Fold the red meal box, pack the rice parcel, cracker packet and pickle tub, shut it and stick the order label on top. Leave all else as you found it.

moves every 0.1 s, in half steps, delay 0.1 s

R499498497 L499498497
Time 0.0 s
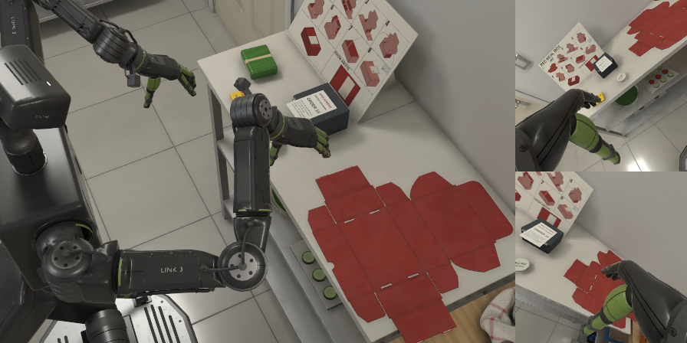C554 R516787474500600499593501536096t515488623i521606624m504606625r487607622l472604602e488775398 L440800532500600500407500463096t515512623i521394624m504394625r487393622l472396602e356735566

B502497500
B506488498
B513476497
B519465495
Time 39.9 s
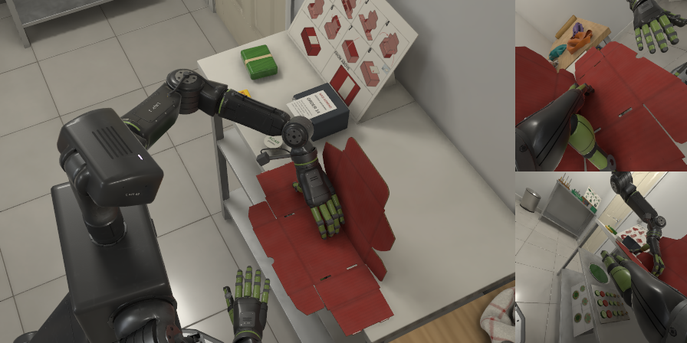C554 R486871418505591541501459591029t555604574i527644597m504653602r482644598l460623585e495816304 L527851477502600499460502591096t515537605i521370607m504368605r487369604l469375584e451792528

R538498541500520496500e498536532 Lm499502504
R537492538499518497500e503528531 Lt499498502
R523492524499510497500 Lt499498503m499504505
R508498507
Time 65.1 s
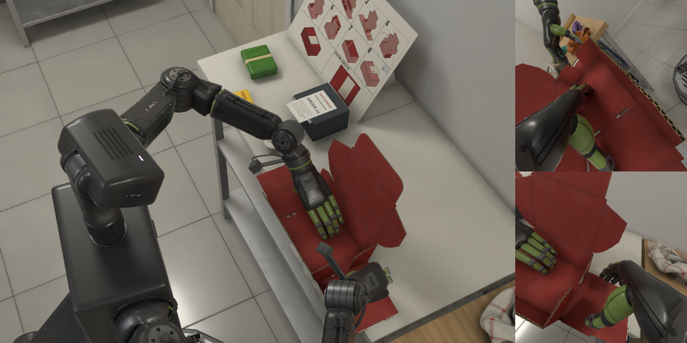C554 R550835421483593533588499548078t515500625i521593625m504593625r487594622l473594607e517800320 L528851477515599505460501592096t513536606i521370606m503367607r487369604l469375584e447792530

Lt507496504m505504503
Lt507496504m505505504
Lt508496504i500502502
Ri500501500m500501500
Rt500497500i501505500m501503500r500491500l500499500 Lm504506504
Rt501493499i502509500m501507500r500470491l502479503 Lt508496504
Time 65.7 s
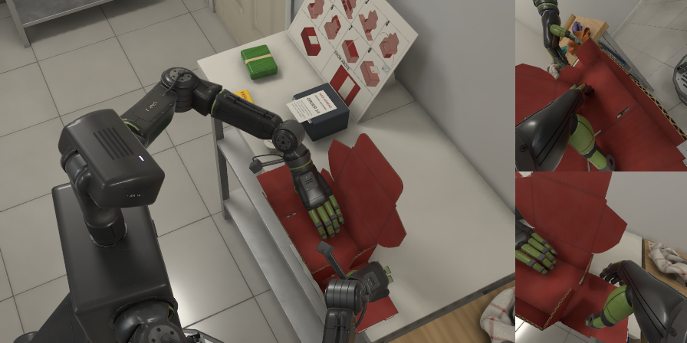C554 R550835421483593533588499548079t515500625i521594625m504593625r487594622l473594607e517800320 L528851477515599505460501592096t514536606i521370607m504367607r487369604l469375584e447792530

Rt501490499i502509500m502510500r502448464l506452489 Lm505507504
Rt500491499m502510500r503458449l507448462
Ri501503499r502479460l503470451
Rl500493466 Lt508496503m505507504
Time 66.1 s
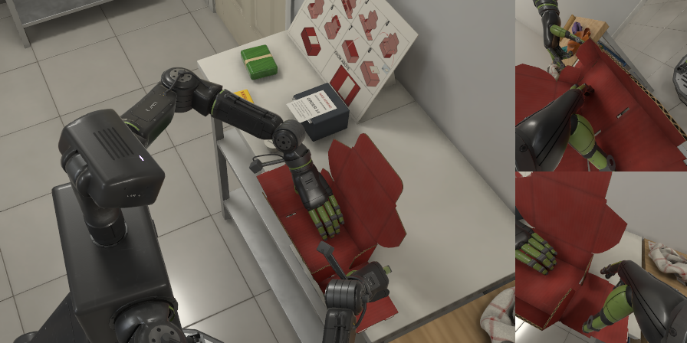C554 R550835421483593533588499548096t515491624i523604625m505602626r488550600l477556605e517800320 L528851477515599505460501592096t514537605i521370607m504368607r487369604l469375584e447792530

Rr500500497l500501488 Lt508496504m505508505
Rr500500498l501500498
R511484489508498507500r500500498l501500498 Lt508496504
R529458466520496514500r500500498 Lm505509505
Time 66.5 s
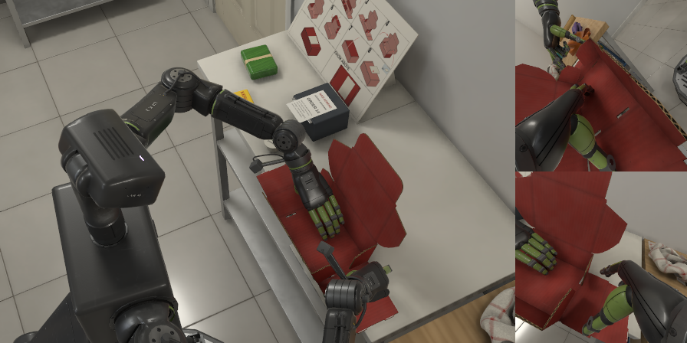C554 R550835421483593533588499548096t515488623i524603625m506606625r490540570l479538562e517800320 L528851477515599505460502592096t515537605i521370607m504368607r487369604l469375584e447792530

R541440461528492517500r500500498
R546436475530488516500r500500498l500501499 Lt508495504
R555442496526482515500r500500498 Lm505510505
R565452511522476515500
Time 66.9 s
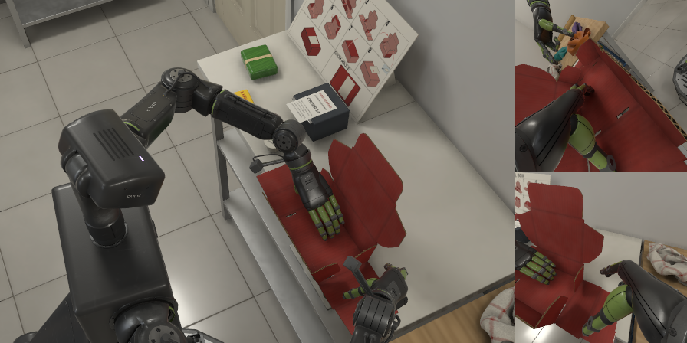C554 R557824415470583548585500553096t515488623i524603625m507606625r490540568l479538560e515796313 L528851477515599505460502592096t515537605i521370607m504368607r487369604l469375584e447792530

R564458528518474514500 Li500502502
R555462539513478510500 Lt509495504
R525472557507484505500 Lm505511505
R489488577 Lt508495503i500503501
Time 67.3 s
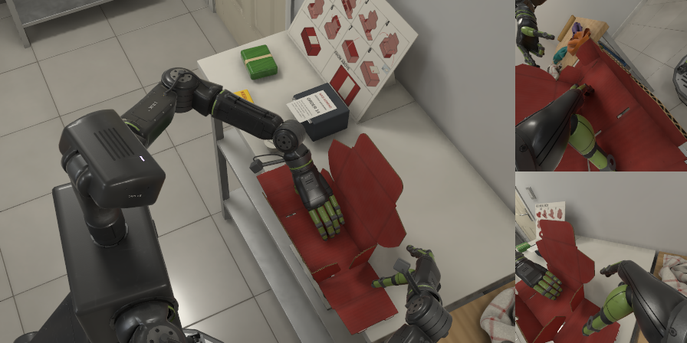C554 R570814419454572552574500567096t515488623i524603625m507606625r490540567l479539560e522797327 L528851477515599505460502592096t515537605i521370607m504368607r487369604l469375584e447792530

R465498561500500500500
R460498521e494500483
R459500488 Lm504512506
R460500482 Lt507496503
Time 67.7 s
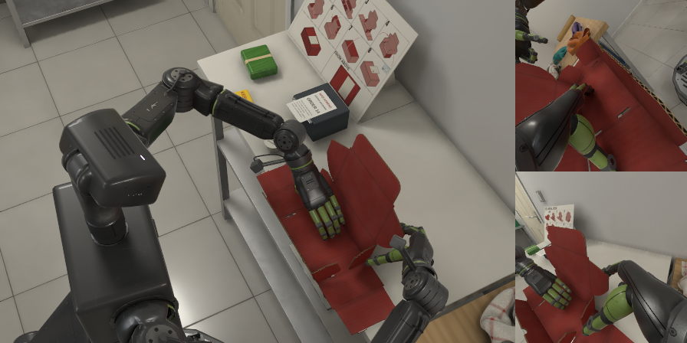C554 R565813430451571551572500569096t515488623i524603625m507606625r490540567l479539560e524797332 L528851477515599505461501592096t516537605i521370606m504368607r487369604l469375584e447792530

R461500485 Li500503503m504512507
R461500485 Lt506496503
R460500486 Lm504513507
R460500486
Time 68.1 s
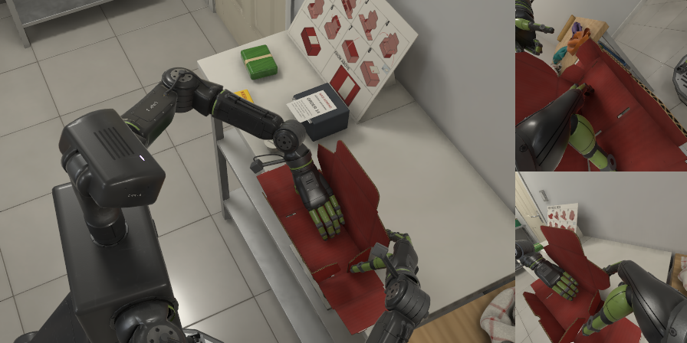C554 R557813426452571552573499569096t515488623i524603625m507606625r490540567l479539560e520797324 L528851477515599505460502592096t516537605i521370607m504368607r487369604l469375584e447792530

R488498493 Lt506496503
R527496502i500503499 Lt505496503
R538496496497504497500 Lm504514507
R526498474492514493500i500502499
